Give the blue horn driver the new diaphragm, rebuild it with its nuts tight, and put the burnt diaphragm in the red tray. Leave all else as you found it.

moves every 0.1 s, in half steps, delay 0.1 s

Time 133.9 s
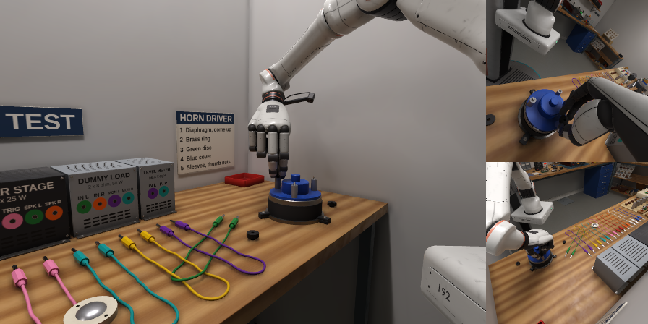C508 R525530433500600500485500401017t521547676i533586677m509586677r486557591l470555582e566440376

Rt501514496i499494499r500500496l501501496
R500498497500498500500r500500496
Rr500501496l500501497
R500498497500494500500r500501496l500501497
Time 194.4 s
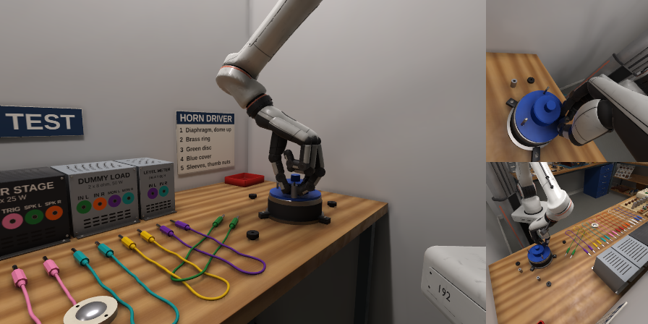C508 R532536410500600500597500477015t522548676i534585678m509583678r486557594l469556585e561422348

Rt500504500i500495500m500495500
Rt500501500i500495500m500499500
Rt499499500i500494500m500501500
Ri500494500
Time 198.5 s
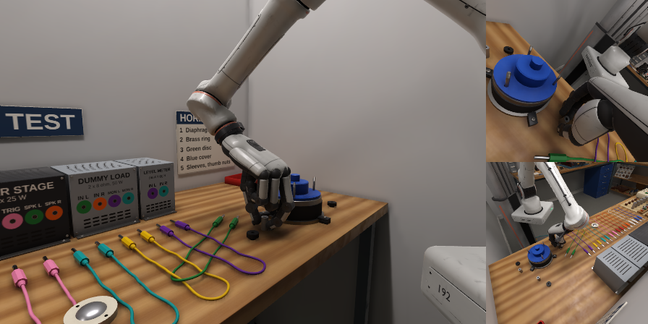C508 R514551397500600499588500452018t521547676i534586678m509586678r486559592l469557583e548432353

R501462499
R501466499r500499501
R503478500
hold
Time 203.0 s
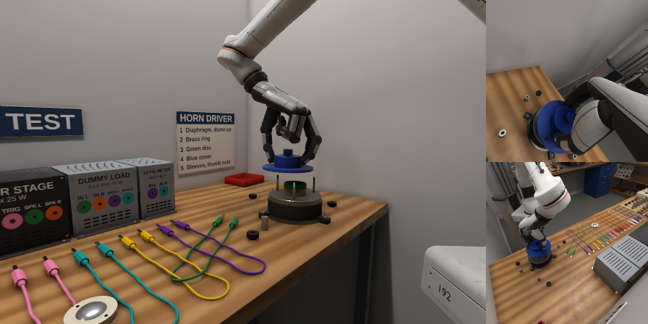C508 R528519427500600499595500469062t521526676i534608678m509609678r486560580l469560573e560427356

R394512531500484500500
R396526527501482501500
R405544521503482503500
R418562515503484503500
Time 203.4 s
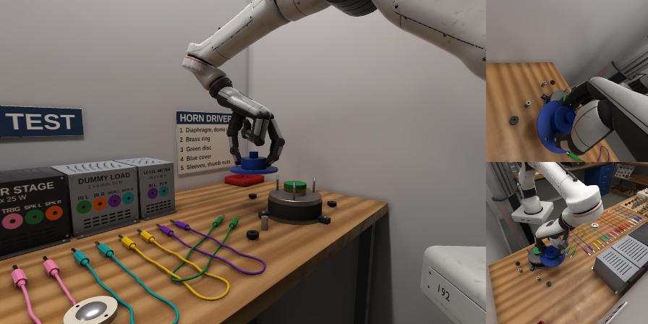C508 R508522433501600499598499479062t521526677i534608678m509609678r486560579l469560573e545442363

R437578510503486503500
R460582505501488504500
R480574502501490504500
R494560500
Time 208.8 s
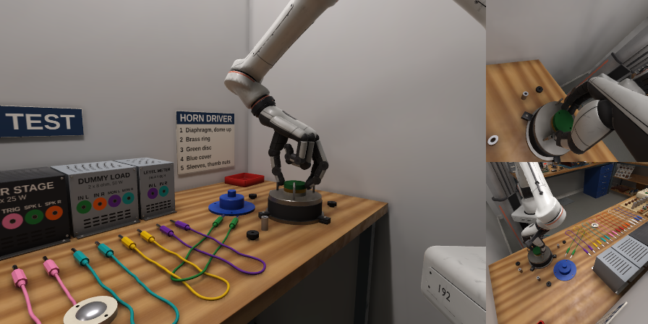C508 R535535423500600500594500467052t521530676i534602678m509603678r486557587l470557579e560427357

Rr500501496l500501497
hold
Rr500501496l500501497
hold
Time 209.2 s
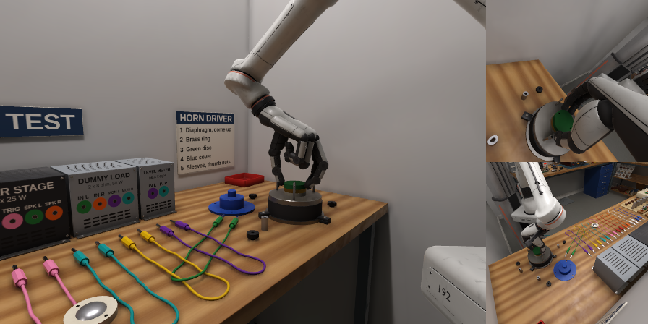C508 R535535423500600500594500467052t522529677i533601678m509602678r486558583l470558576e560427357

R500496497i500495499r499501497l500501497
R500480497
R501460499r499502499
R501448504
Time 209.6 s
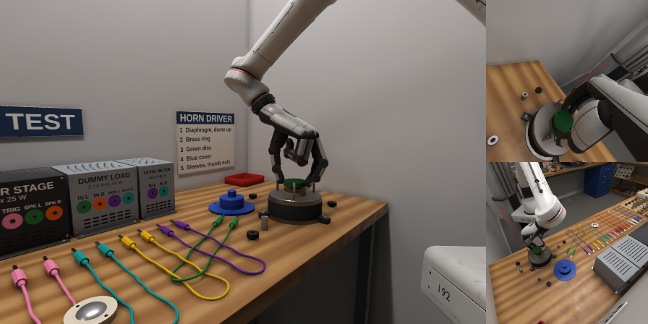C508 R535533423500600500594500467052t522529677i534601678m509602678r486559580l469559573e560427356

R502450514
R502466540
R504478571
R509494594
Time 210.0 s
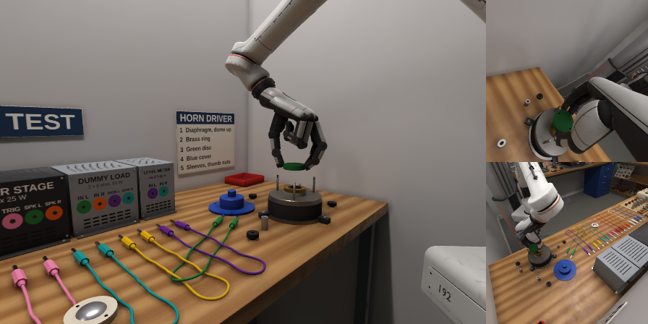C508 R535523430500600500594500467052t522529677i534601678m509602678r485560580l469559572e562426357

R511506605
R517520608
R520534605
R523554594
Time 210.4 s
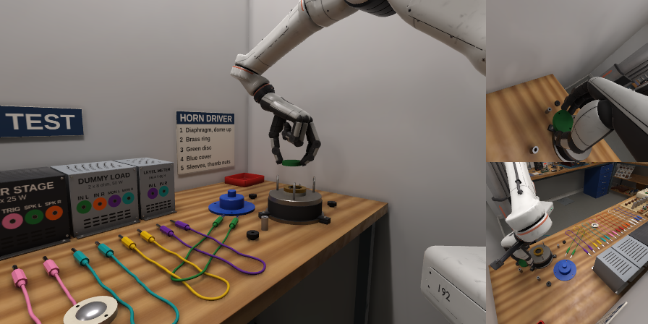C508 R538525452501600499594499467052t522529677i534601678m509602678r485560580l469559572e558440371

R519572576
R514582553
R510582531
R505572514
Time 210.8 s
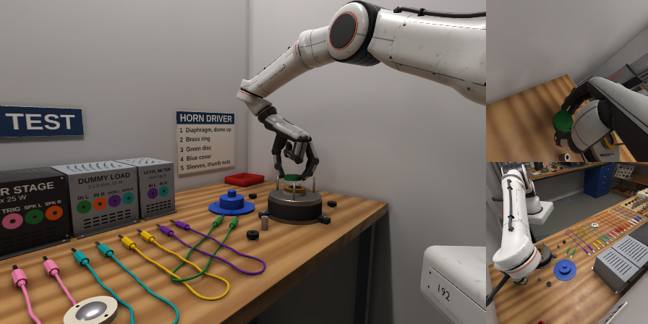C508 R541540467501600498594499467052t522529677i534601678m509602678r485560580l469559572e557458384

R501558504
R500540500
R500528500501500501500
R500512500
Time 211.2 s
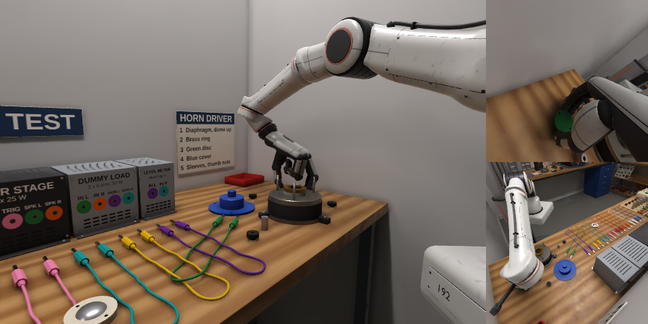C508 R542551468501600499594499467052t522529677i534601678m509602678r485560580l469559572e556464386

R501502499
hold
Rt503510498r500501499
Rt502507499i499497500m500496499
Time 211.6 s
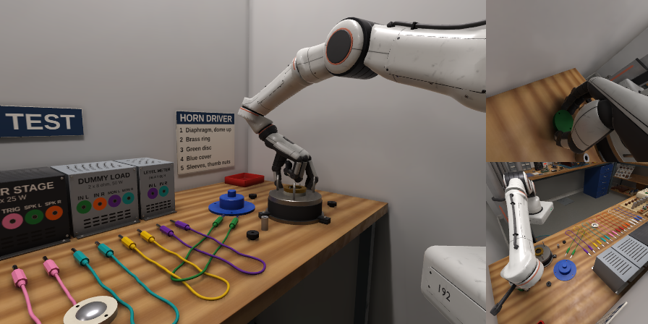C508 R542553468500600500594500467051t521529677i534601678m509602678r485560580l469559572e556464386

R503500497t501503500i500499500m500499500r500500499
R503496497t499500500i500501500m500501500r500499500
Rt499499500i500501500m500501500
R500496497t499498500i500502500m500502500
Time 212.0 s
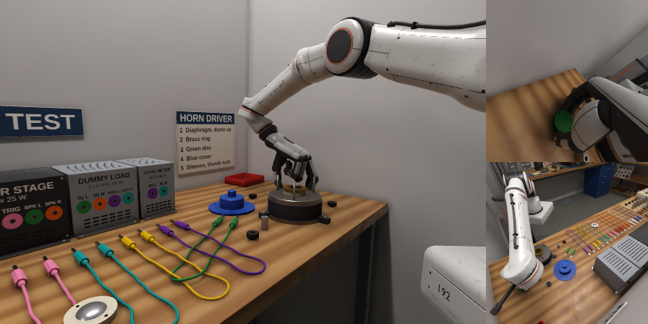C508 R542553468500600500594500467054t521528677i534603678m509604678r486560579l469559572e556464386

R500494497t500498500i500502500m500502500
R500490497t500495500i500506500m500506500r500500502l500499502
R501476499i500506500r500499505
R500456497l501497507
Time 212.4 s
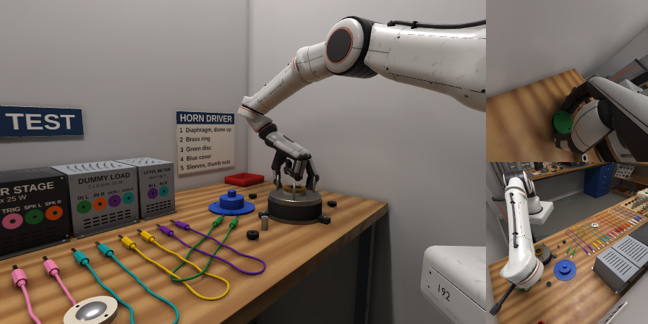C508 R542551468500600500594500467062t521524677i534607678m509608678r486560581l469559573e556464386

R499428487r500498509l501499504
R495408474l501498507
R489410453r500499506l501499506
R484418430r500500503l501499505
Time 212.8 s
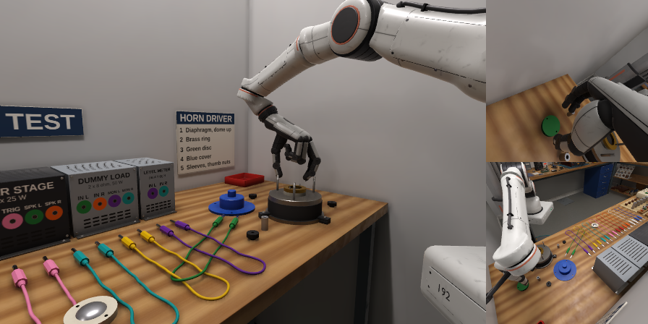C508 R541535465500600500594500467067t521522677i534610678m509610678r486557590l469556581e557456383

R483436406r500500503
R482456393l500500501
R486476389
R490490391
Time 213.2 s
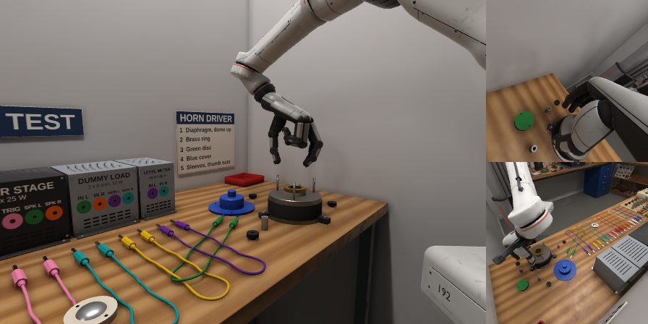C508 R536523445499600501594501467067t521522677i534610678m509610678r486557594l470556584e559437369

R493502402
R497512421
R500526445
R501540469
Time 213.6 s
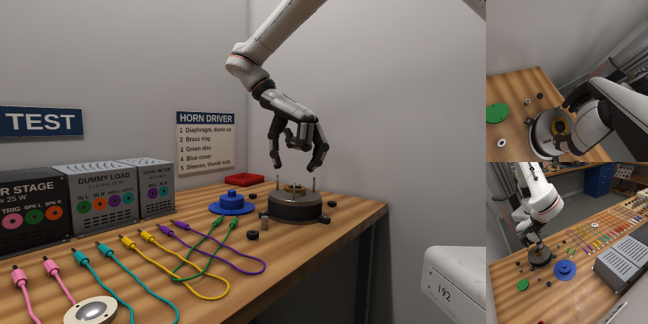C508 R535525426500600501594501467067t521522677i534610678m509610678r486557594l469556584e562426356

R502552484
R502552493
R501542499
R501526499
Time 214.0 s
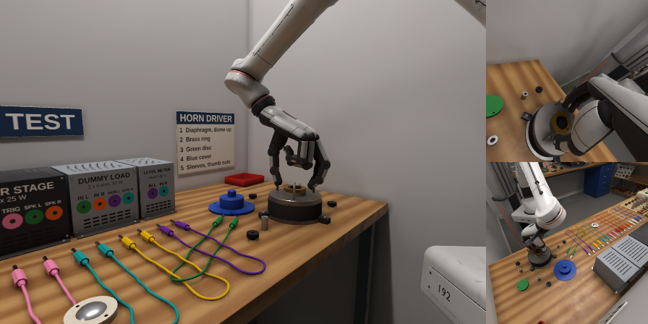C508 R535536423500600500594500467067t521522677i534610678m509610678r486557594l469556584e560427357

R501514499
hold
hold
hold
Rt500506500i500494500m500494500
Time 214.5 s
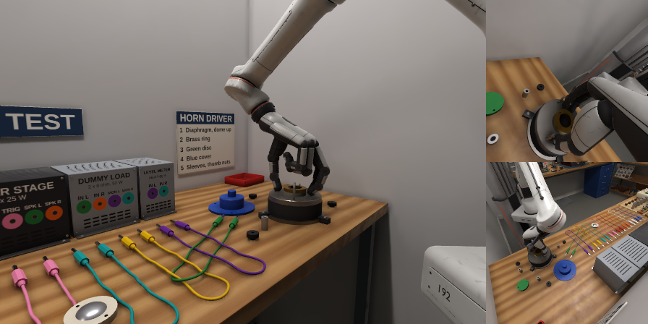C508 R535539423500600500594500467067t521522677i534610678m509610678r486557594l469556584e559428358

Rt500511500
Rt500505500i500494500m500494500
Rt500504500i500494500m500494500
Rt500502499i499498499m500498499
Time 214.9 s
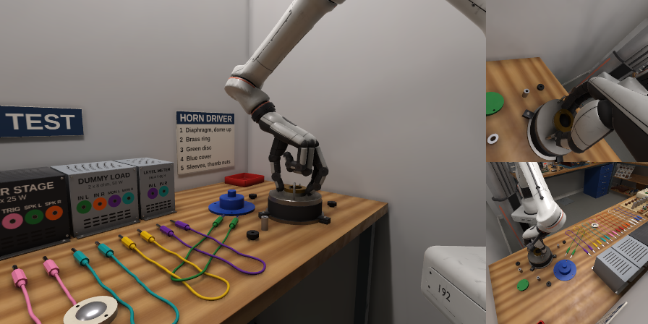C508 R535539423500600500594500467054t521529677i534604678m509605678r486557594l469556584e559428358

Rt501507499i499498500m500498499r500500497l501500497
Rt501511498i499497499m500497498r500500496l501501496
R501496499t501510498r500500496
R501482499t500510499i500494499m500494499r500500496l501501496
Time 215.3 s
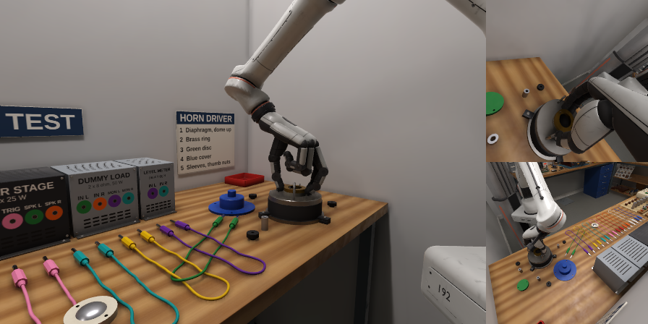C508 R535539423500600500594500467052t521530677i533603678m509604678r486557591l470556582e559428358

R501466499r500500496
R501450499r500501496l501501497
R500440500t501510498r500501496l500501497
R500442511
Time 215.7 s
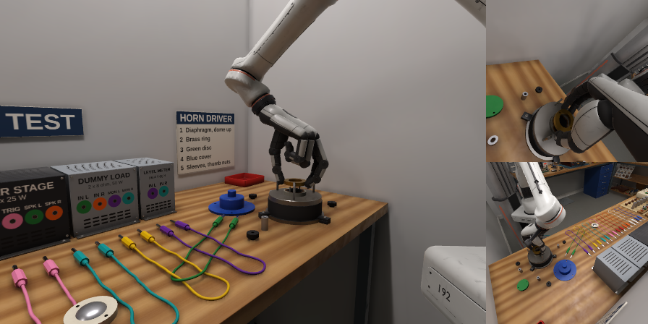C508 R535533423500600500594500467052t521530677i534602678m509603678r486557586l470557578e561427356

R501456530i499496499r499501496l500501497
R504474562
R507490589r499501497l500501497
R511504608
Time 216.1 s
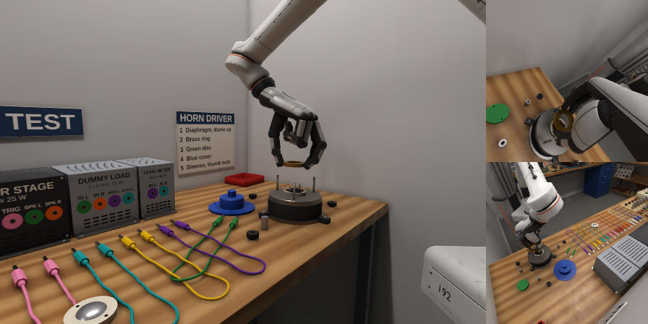C508 R535522430500600500594500467052t521530677i534602678m509603678r486558582l470559574e561428358

R514514611r500502498
R520530611
R521546598
R520562580
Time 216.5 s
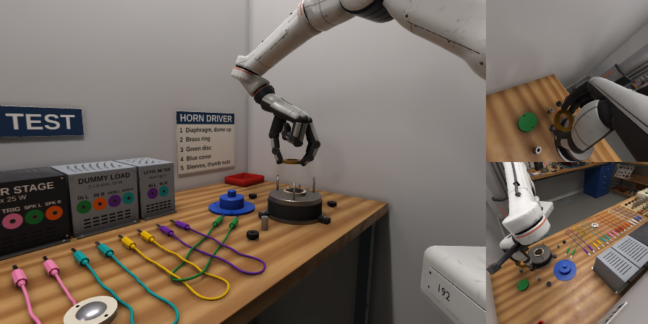C508 R538525454500600498594499466052t521530677i534602678m509603678r486560579l469559572e558444375

R515570557
R509568533
R504558516
R501542504
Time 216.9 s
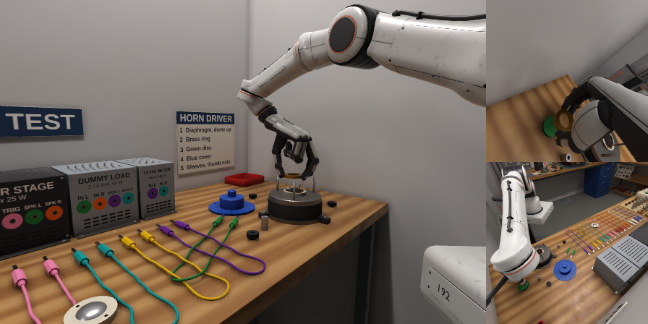C508 R541540467500600498594499466052t521530677i534602678m509603678r486560579l469559572e556461385

R500528500
hold
R500502497
hold
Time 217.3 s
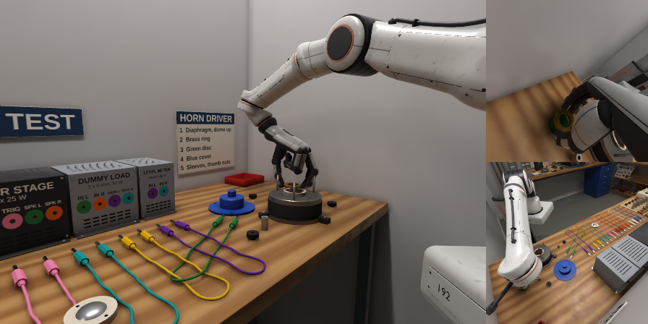C508 R541547468500600499594500467052t521530677i534602678m509603678r486560579l469559572e556463386

R501498499
R501498499
R503510497
R502520496
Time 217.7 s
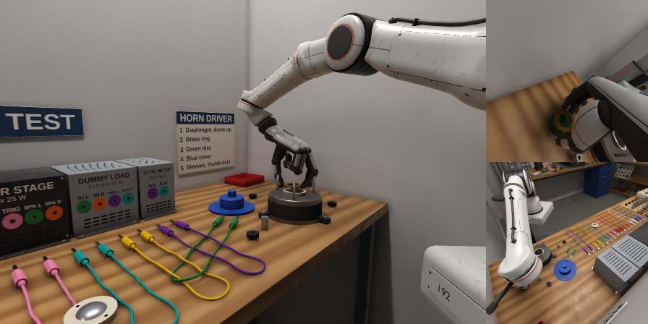C508 R541547468500600500594500467052t521530677i534602678m509603678r486560579l469559572e556463385

R502522496
R500516497
hold
hold
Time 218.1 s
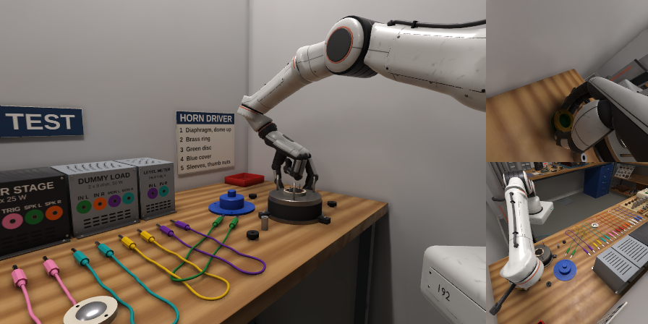C508 R541552468500600500594500467052t521530677i534602678m509603678r486560579l469559572e556464386

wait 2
R501500499t500505499i500498500m500497499
Rt500501500i500500501m500499500
Rt500499500i500501500m500501500
R501496499t500499500i500502500m500502500
R501478499t500498500i500502499m500503500
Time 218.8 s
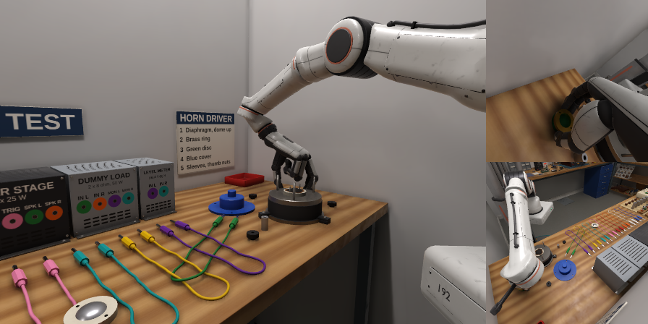C508 R541552468500600500594500467054t521529677i534603678m509604678r486560579l469559572e556464386

R501454499t500497500i500503500m500503500
R500428497t500496500i500504500m500504500r500500504l500498505
R500414497r500498505
R501418499r500498510l501498508
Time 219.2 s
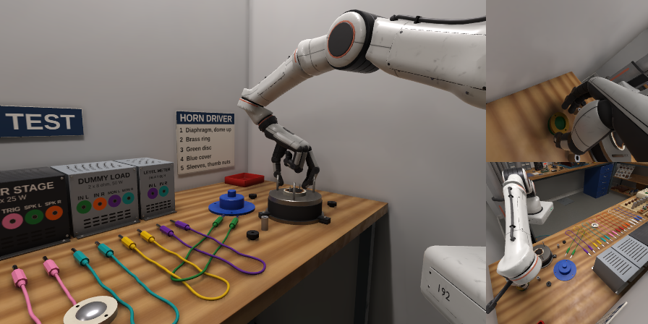C508 R541543468500600500594500467061t521526677i534607678m509608678r486560580l469559573e556461385

R501428499r500498507l501499506
R500448497r500500505l500500504
R500466497r500500503l500500502
R503484497r500500503l501500502
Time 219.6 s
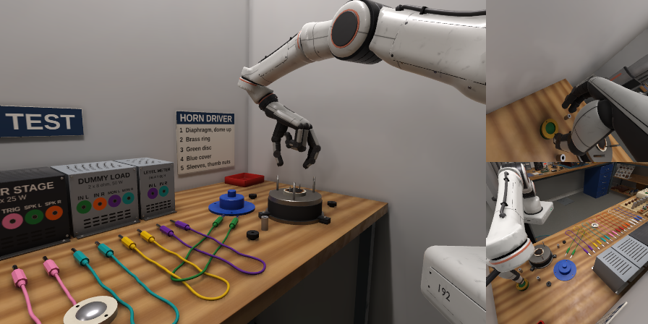C508 R541528468500600500594500467064t521524677i534608678m509609678r486558590l469556582e557457383

R501492499
R501498499r500499502l501499502
hold
hold
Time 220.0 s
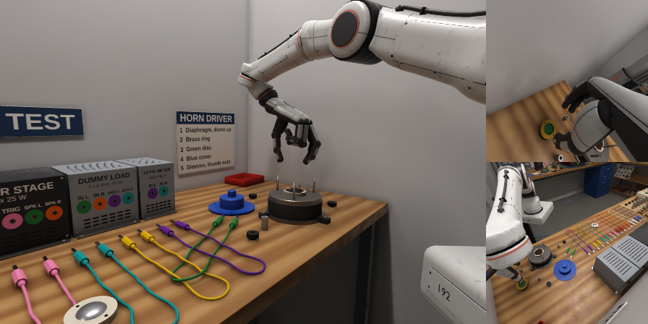C508 R541525468500600500594500467064t521524677i534608678m509609678r486557593l470556584e557458384

hold
Rt500499500i499503500m499499499
Rt500490502i497512502m498485493
Rt500477502i493523502m498464471
Rt500468499i492531499m500457444
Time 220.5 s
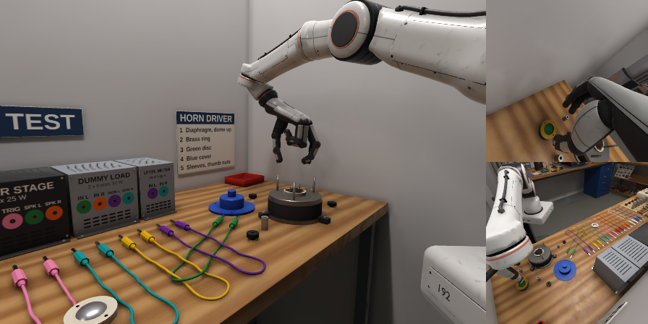C508 R541526468500600500594500467070t521517678i532617680m508598673r486557594l470555585e557458384

Rt501472497i492526496m501474446
Ri494515496m502492463
Rt500493498i497505498m501499485
Rm500499493
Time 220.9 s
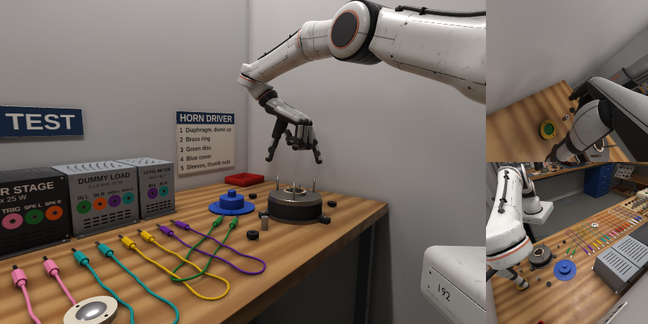C508 R541526468500600500594500467099t522485676i522648676m509563610r486557594l470555585e557458384

Rm500499497
hold
hold
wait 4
R498498486500490500500t500508502i500491502
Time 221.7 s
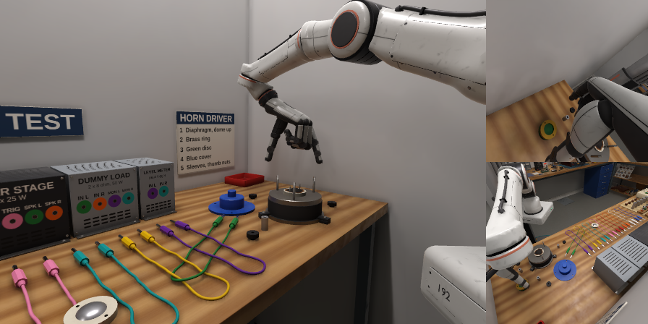C508 R541526468500600500594500467100t521484675i522648676m509562606r486557594l470555585e557458384

R494498473500478500500t500514502i500486502
R491494462501466501500t500516501i500483501
R493494457501456504500t500512500i500488500
R493496455501446504500t500510500i500489500
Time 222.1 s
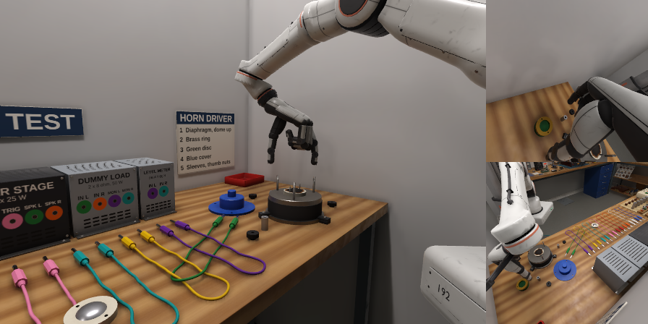C508 R540526463499600500599501486075t522500677i522631678m509562606r486557594l470555585e558447377

R493496455500442503500t500512500i500487500
R491496456500438503500t500512500i500488500
R493496457500436503500t500511500i500488494
R494496459498436504500t500509498i500488485
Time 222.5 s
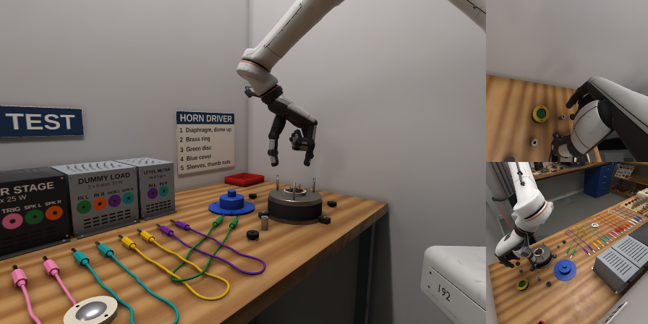C508 R538526453497600499595503531054t521514677i522615678m509562606r486557594l470555585e563428360

R494496459498434504500t500509493i499494491
R495496460499436501500t500510484i500497491
R497496462499436501500t501508495i500497500m500500499r500501499l500500499
R497498462497436503500t500494506i501500498r500501500l501500500
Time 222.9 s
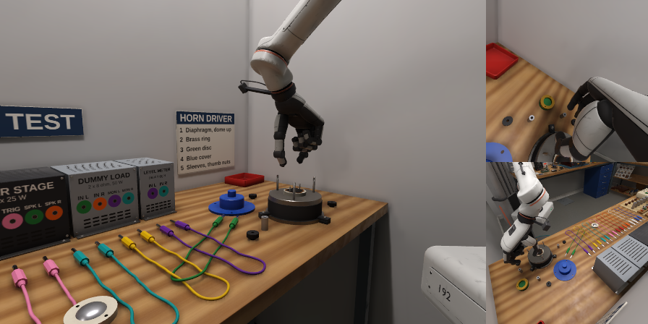C508 R536526444497600496568505573035t522528666i522605664m509562606r486557594l470555585e572417345

R498498460497434503500t500498501i500500498l500500501
R497498459497436503500t499505494i500498500l501500500
R497500459497438503500t500518489i501489499m500500496r500500496l500501497
R497502459497438503500t500501493i500500499m500500501r500499500l501500500
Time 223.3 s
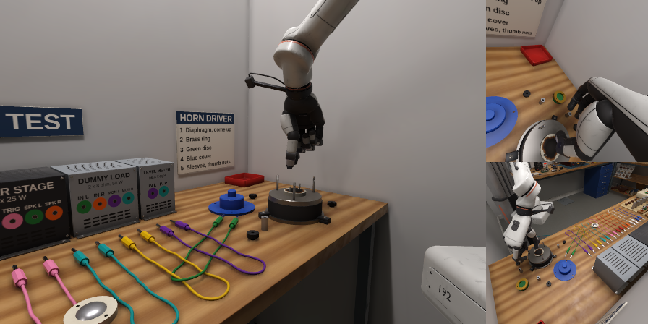C508 R535526435499600492525508597032t522530666i522603664m509562605r486558594l470555584e582411333

R500504459497442503500t500500501i500498498m500499500r500500499l500500499
R500508462497446503500t500505501i501493496m500500497r500501497l500500497
R500514465497454503500t500497499i500503500m500500501r500500501l500500501
R501524475497468500500t500495497
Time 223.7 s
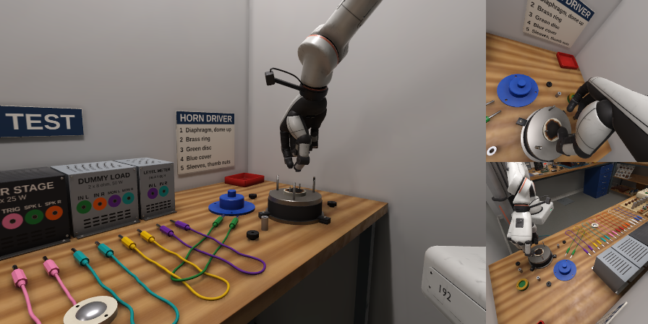C508 R535528426502600491482510598021t522536663i523595660m509562602r486558590l470556581e588408325

R500534486497480500500
R500536494499488501500t500497499
R500532497
R500520497i500501500
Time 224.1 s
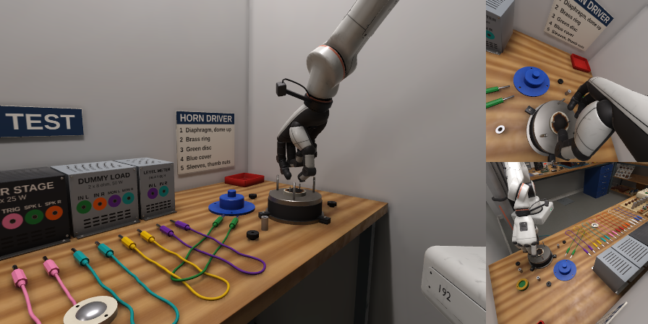C508 R535534424504599490468511594032t522529661i522603662m509562605r486557594l470555584e588409326

hold
hold
R503510500
R503522500
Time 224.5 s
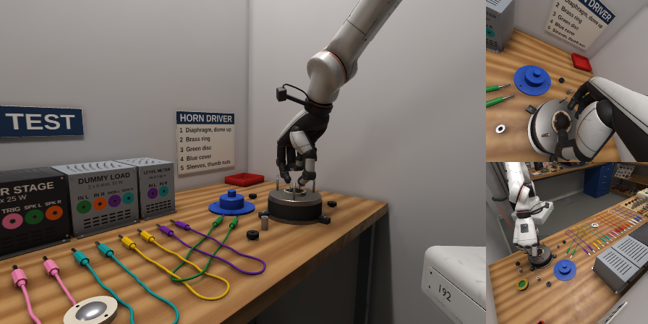C508 R535537424504599490468510594033t522529660i522604662m509562605r486557594l470555585e588409327

R501526499
R501522499
R501518499
R500514500
